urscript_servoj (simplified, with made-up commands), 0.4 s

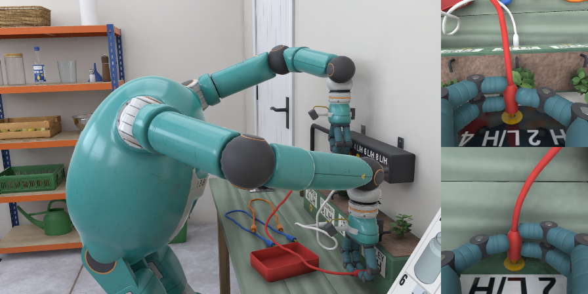R joints 85 64 -73 88 85 -78 -64, 538 -268 22, -2 0 -100, -30 95 0, 7, tips 0 -13 128, 12 11 131, -12 12 131. L joints 129 40 -94 80 116 -82 -17, 520 12 230, -3 -1 -100, -16 99 -1, 7, tips 0 9 127, 12 -15 130, -12 -15 129. Torso joints 424. Base. Camera 372 -1140 497, -15 97 -20, 99 14 -3
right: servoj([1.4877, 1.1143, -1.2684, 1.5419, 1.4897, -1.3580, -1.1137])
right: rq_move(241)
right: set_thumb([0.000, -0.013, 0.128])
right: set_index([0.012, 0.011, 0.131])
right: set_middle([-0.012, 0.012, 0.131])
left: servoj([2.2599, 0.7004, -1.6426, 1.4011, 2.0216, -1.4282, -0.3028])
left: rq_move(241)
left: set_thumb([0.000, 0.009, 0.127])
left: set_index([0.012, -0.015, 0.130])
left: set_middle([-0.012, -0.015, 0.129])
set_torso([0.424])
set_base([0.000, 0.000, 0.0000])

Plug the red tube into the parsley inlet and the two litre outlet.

right: servoj([1.4925, 1.0963, -1.2686, 1.5107, 1.4901, -1.3594, -1.1270])
right: rq_move(255)
right: set_thumb([0.000, 0.009, 0.113])
right: set_index([0.012, -0.009, 0.117])
right: set_middle([-0.012, -0.008, 0.117])
left: servoj([2.2529, 0.6932, -1.6519, 1.3698, 2.0225, -1.4273, -0.3278])
left: rq_move(255)
left: set_thumb([0.000, -0.010, 0.113])
left: set_index([0.012, 0.003, 0.120])
left: set_middle([-0.012, 0.003, 0.119])
set_base([0.000, 0.000, 0.0003])
